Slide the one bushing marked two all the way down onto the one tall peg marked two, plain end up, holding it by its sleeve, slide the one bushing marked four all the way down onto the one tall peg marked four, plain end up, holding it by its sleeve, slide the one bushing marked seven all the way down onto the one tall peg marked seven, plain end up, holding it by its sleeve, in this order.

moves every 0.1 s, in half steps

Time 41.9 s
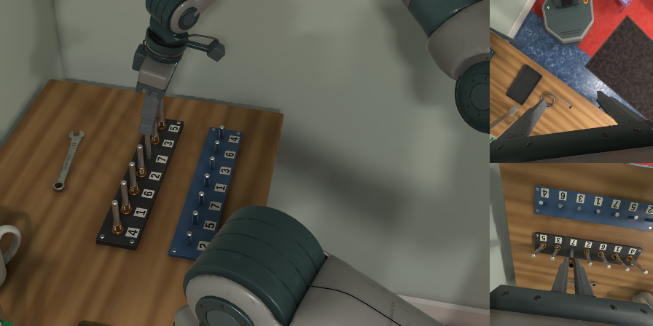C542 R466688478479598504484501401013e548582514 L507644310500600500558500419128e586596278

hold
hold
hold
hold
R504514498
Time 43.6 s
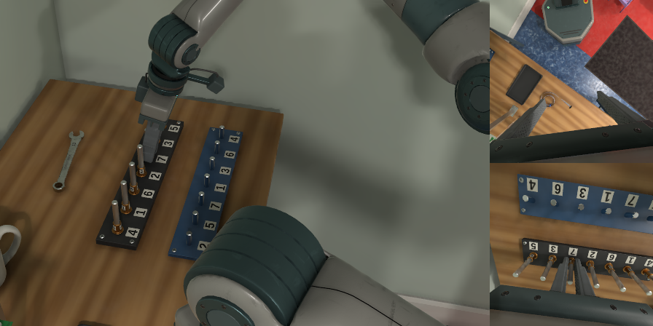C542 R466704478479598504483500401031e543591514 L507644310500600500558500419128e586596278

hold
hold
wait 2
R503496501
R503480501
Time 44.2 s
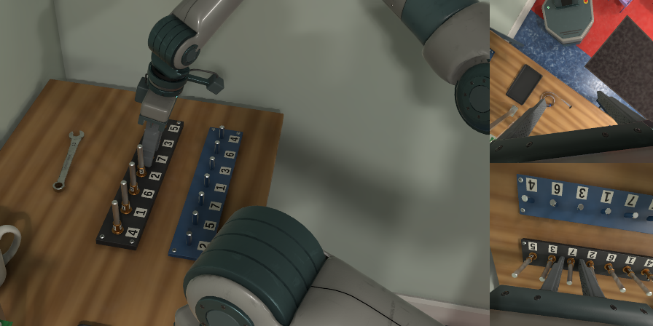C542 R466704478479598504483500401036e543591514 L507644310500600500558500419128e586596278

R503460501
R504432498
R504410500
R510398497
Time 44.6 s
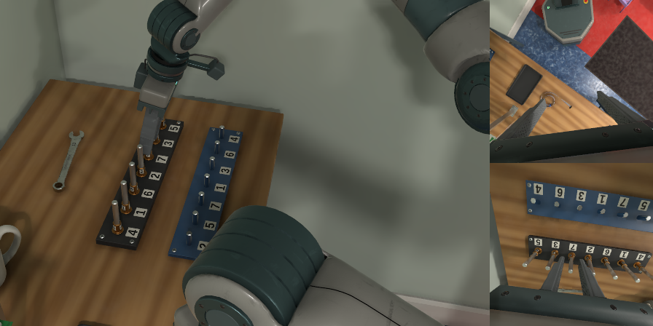C542 R466694478479598504483501401036e546586514 L507644310500600500558500419128e586596278

R521394496
R538406492e533450495
R554422491
R555446490
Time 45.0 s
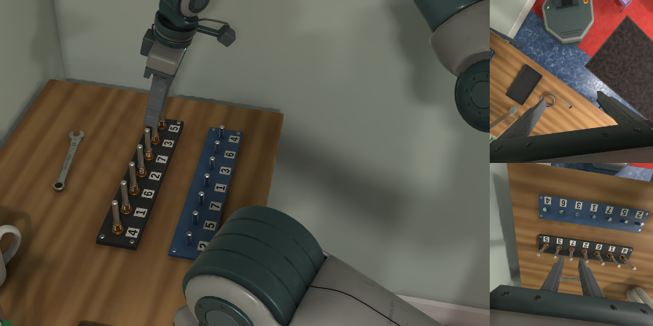C542 R471678477478598504483501401036e554575514 L507644310500600500558500419128e586596278

R547464492
R531482496
hold
hold
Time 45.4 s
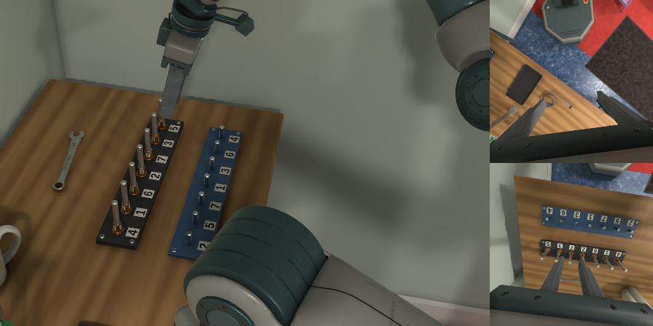C542 R477673476478598504483500401036e560570514 L507644310500600500558500419128e586596278

hold
hold
hold
hold
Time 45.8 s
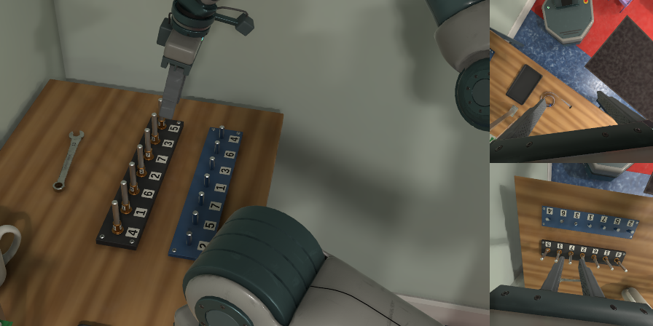C542 R477673476479598504483501401036e560570514 L507644310500600500558500419128e586596278

hold
hold
hold
hold
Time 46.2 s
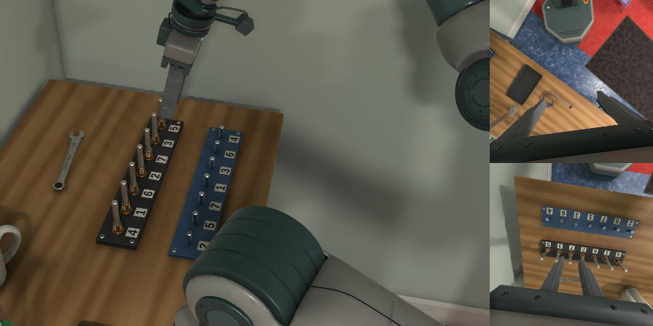C542 R477673476479598504483500401036e560570514 L507644310500600500558500419128e586596278

done
